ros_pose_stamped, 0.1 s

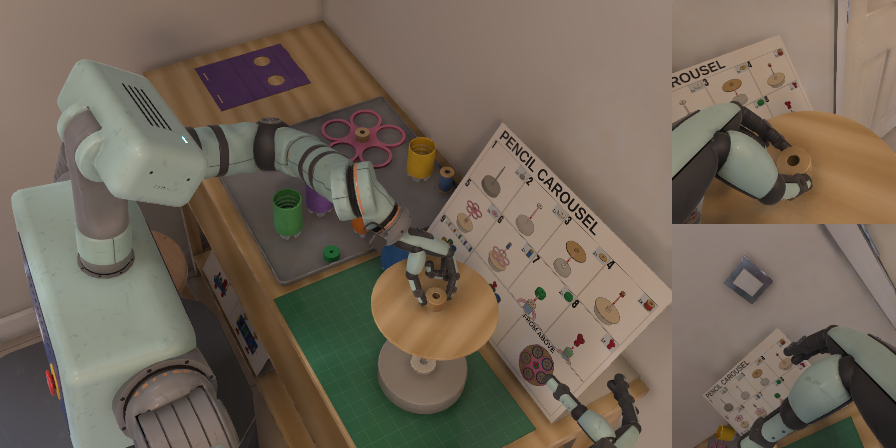R 495 -403 367, 24 97 -7, 90 -25 -37, 81, tips 13 -10 103, 18 89 104, 3 90 105. L 473 -143 228, -11 -53 -84, -98 21 0, 15, tips 14 -19 104, 14 -57 105, 5 -38 53. Base. Camera 49 -641 1116, 30 58 -75, 89 -45 1
right_pose: {position: {x: 0.4948, y: -0.4026, z: 0.3672}, orientation: {x: -0.649, y: -0.333, z: -0.451, w: 0.514}}
right_gripper: {position: 0.0806}
right_thumb: {thumb_x: 0.0126, thumb_y: -0.0104, thumb_z: 0.1033}
right_index: {index_x: 0.0178, index_y: 0.0890, index_z: 0.1043}
right_middle: {middle_x: 0.0034, middle_y: 0.0896, middle_z: 0.1053}
left_pose: {position: {x: 0.4732, y: -0.1434, z: 0.2282}, orientation: {x: 0.603, y: -0.745, z: 0.180, w: 0.221}}
left_gripper: {position: 0.0153}
left_thumb: {thumb_x: 0.0139, thumb_y: -0.0194, thumb_z: 0.1042}
left_index: {index_x: 0.0136, index_y: -0.0571, index_z: 0.1053}
left_middle: {middle_x: 0.0054, middle_y: -0.0375, middle_z: 0.0529}
base: {forward: 0.0000, left: 0.0000, turn_left: 0.000}

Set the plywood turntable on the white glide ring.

right_pose: {position: {x: 0.4947, y: -0.4025, z: 0.3673}, orientation: {x: -0.650, y: -0.333, z: -0.451, w: 0.514}}
left_pose: {position: {x: 0.4715, y: -0.1423, z: 0.2220}, orientation: {x: 0.601, y: -0.750, z: 0.179, w: 0.211}}
left_gripper: {position: 0.0006}
left_thumb: {thumb_x: 0.0157, thumb_y: -0.0390, thumb_z: 0.0983}
left_index: {index_x: 0.0159, index_y: -0.0376, index_z: 0.0989}
left_middle: {middle_x: 0.0055, middle_y: -0.0375, middle_z: 0.0528}
